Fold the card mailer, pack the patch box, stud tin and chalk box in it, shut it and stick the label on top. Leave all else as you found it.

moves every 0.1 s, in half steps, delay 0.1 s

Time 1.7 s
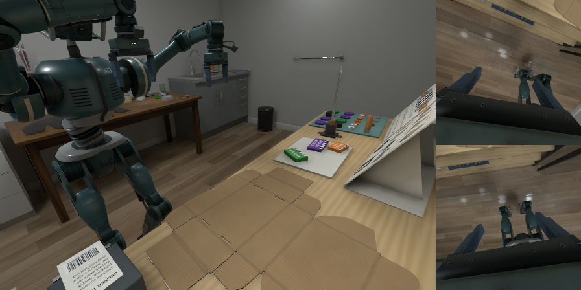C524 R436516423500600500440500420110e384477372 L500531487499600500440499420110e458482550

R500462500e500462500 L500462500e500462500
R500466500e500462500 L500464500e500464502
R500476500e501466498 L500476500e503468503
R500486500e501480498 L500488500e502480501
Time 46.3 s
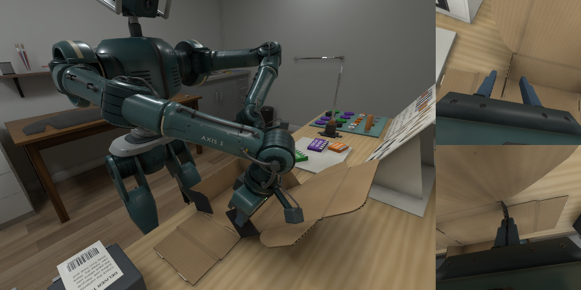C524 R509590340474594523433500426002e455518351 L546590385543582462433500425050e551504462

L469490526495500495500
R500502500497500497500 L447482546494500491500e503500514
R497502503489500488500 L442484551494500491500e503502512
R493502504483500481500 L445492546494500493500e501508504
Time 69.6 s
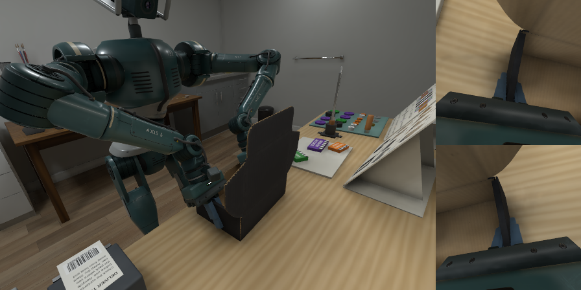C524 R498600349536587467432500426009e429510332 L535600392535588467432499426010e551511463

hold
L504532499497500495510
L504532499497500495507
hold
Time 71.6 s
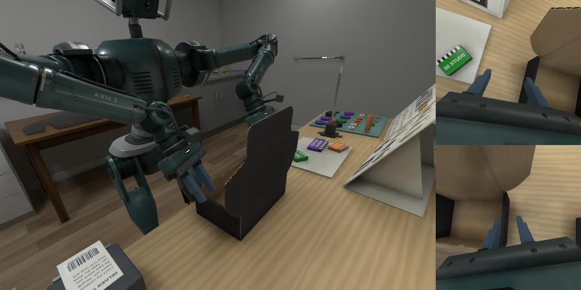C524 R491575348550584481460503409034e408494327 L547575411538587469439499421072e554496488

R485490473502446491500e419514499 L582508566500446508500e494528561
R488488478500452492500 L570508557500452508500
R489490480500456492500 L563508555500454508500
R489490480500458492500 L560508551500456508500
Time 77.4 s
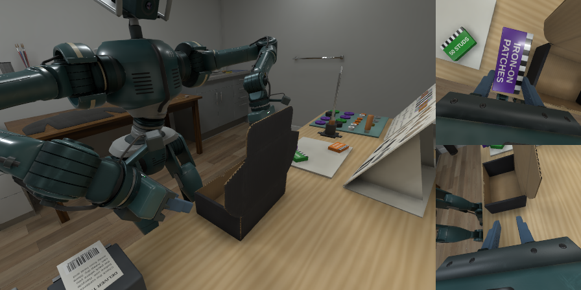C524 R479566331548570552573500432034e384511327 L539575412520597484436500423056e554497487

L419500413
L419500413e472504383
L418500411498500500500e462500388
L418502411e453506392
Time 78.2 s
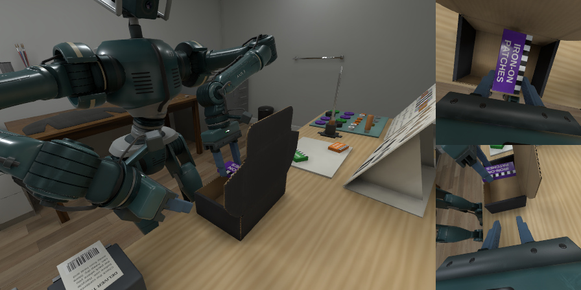C524 R479566331548570552573500432034e384511327 L504577375519597483432501427056e539499440

L491578488
L502584500
L502574501
L500558502
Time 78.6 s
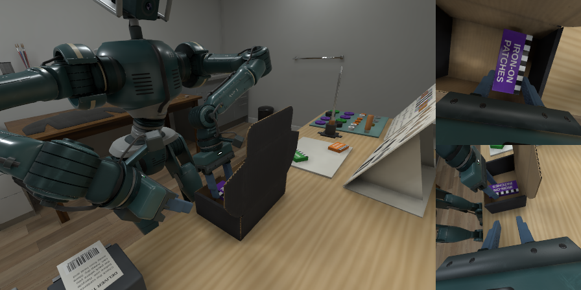C524 R479566331548570552573500432034e384511327 L499591371519597483432500427056e534508433

L500544502
L502524501
hold
hold
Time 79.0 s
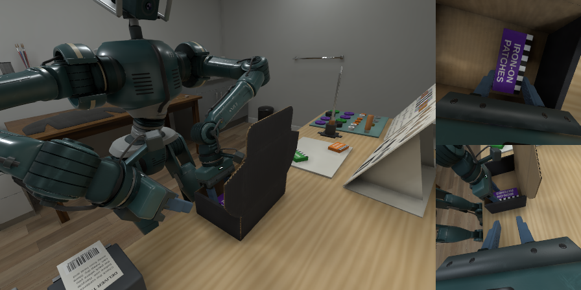C524 R479566331548570552573500432034e384511327 L499600371519596482432500427056e533515433

hold
L500502502502500501513
hold
hold
L500500500
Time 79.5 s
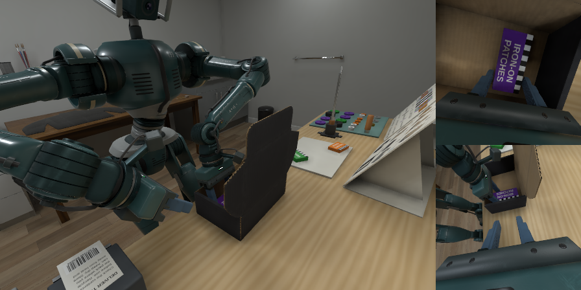C524 R479566331548570552573500432034e384511327 L500601371519596482432500427067e533515433

L500476500
L500434500e507454504
Re498498500 L500404500e511436510
L500398502e509438512
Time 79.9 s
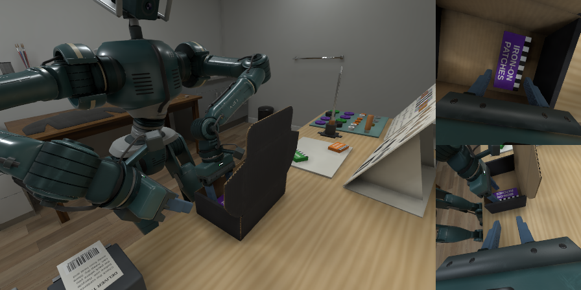C524 R479566331548570552573500432034e384511327 L500595371519597482432500427069e534511433

L518416514500500500516
L544442537
L568470558
L583488570e552482588
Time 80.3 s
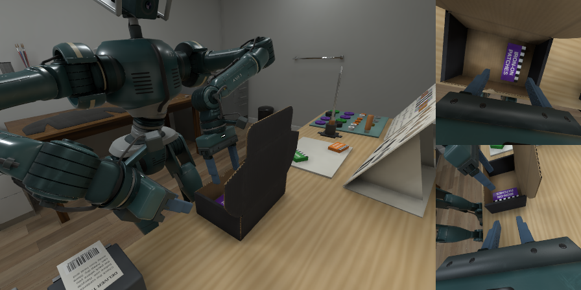C524 R479566331548570552573500432034e384511327 L504577375519597482432500427081e539500440

L589496579e548488597
L592498581502500500500e545492606
L594498580e534496607
L594498580e525496609
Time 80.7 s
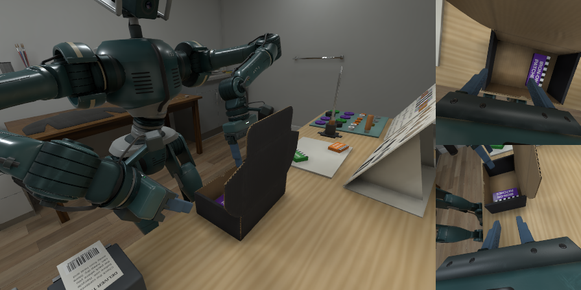C524 R479566331548570552573500432034e384511327 L523575391519597482432500427085e550497461

L590500581502502500500e517500613
L590502581502510500500e510506615
L588508581502522500500e502510617
L585516580500536500500
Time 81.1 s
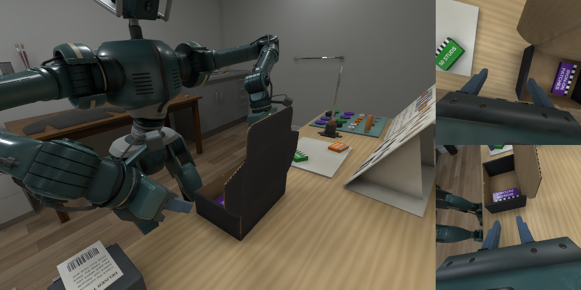C524 R479566331548570552573500432034e384511327 L543575408518597482429500429085e554497486

L583522580502546500500
L582524583502550500500
L577526580502548500500
L571532573502544500500
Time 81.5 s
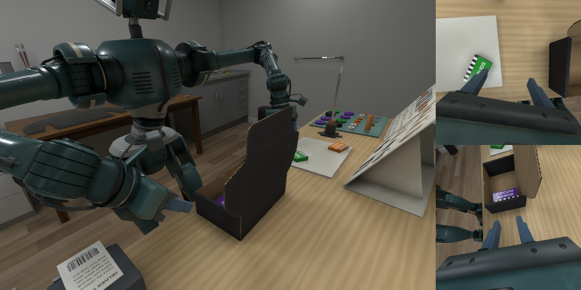C524 R479566331548570552573500432034e384511327 L561579425512597477411500454085e551502509

L557546558502534500500e489514530
L539564540500518500500e498512507
L522558521
L508530508
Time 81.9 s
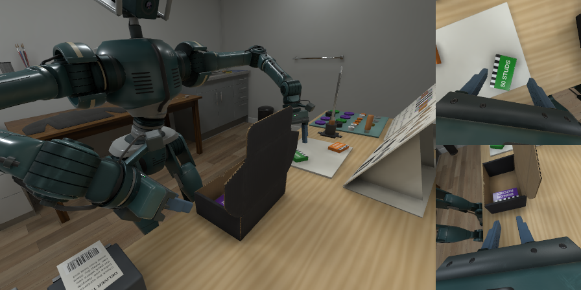C524 R479566331548570552573500432034e384511327 L573589437506597475403500477085e548506517

hold
hold
hold
hold
L503516497
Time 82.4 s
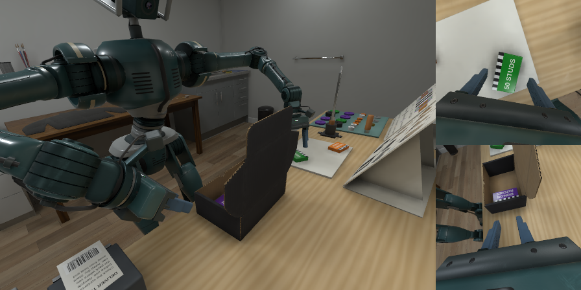C524 R479566331548570552573500432034e384511327 L574592439506597475403500477085e548507517

L505534497
L503540497
L500532500
L500518500
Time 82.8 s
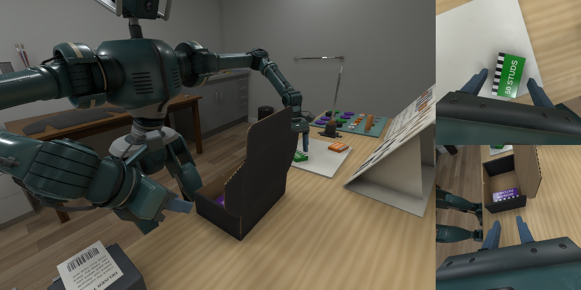C524 R479566331548570552573500432034e384511327 L575598438506597475403500477085e550508514

L500506500
hold
L500504500502500500460
L500504500502500500460
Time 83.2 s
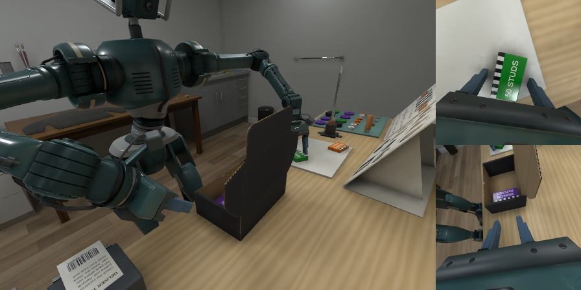C524 R479566331548570552573500432034e384511327 L575600438506597475403500477085e550509513

L502504501500500498461
hold
hold
hold
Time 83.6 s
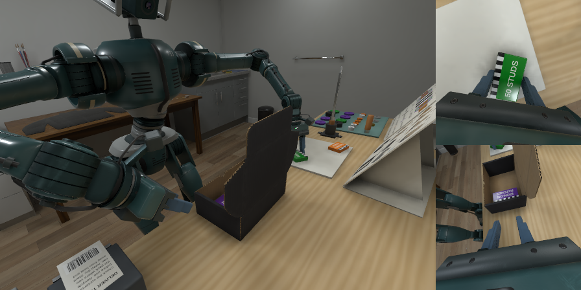C524 R479566331548570552573500432034e384511327 L575600438506597474403500477055e550509513

hold
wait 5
L500464500502498500500
L497426495502496500500
L480414476500488500500
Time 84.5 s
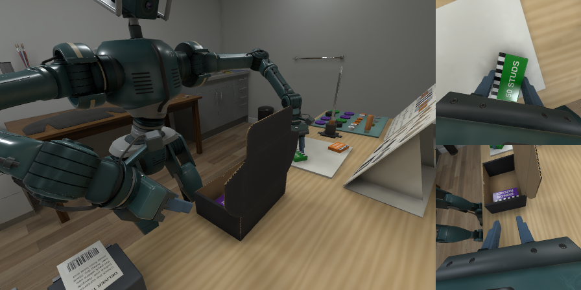C524 R479566331548570552573500432034e384511327 L575598438506597475403500476055e549508514

L457430459498478500500e502474491
L437450437500466500500
L424464424500456500500
L416468418498452500500
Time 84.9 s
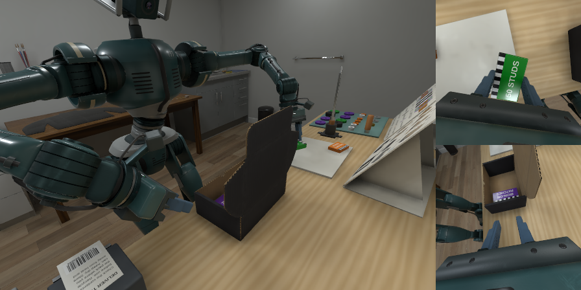C524 R479566331548570552573500432034e384511327 L567583430510597476408500461055e550503513

L416470418498454500500e518474407
L416474418498460500500e513474392
L417480415498468500500e505480386
L417490415498480500500
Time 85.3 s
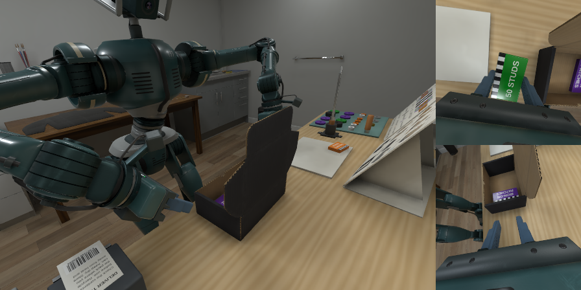C524 R479566331548570552573500432034e384511327 L548576413517597481425500434055e554498493

L420496417
L422500416
L424504418e474504393
L435518429e471510406
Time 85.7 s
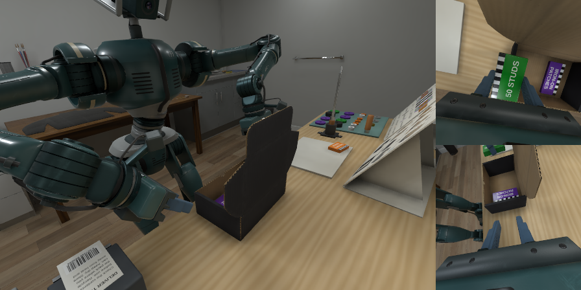C524 R479566331548570552573500432034e384511327 L531575395519597483432500427055e552497468

L452534446e474520428
L474558471e482536453
L494576491e492542477
L502580501
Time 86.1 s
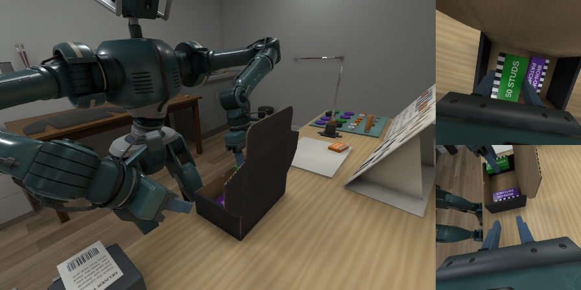C524 R479566331548570552573500432034e384511327 L520583383519597483431500427055e547502452

L502568501
L500554502
L500542502
L500524500
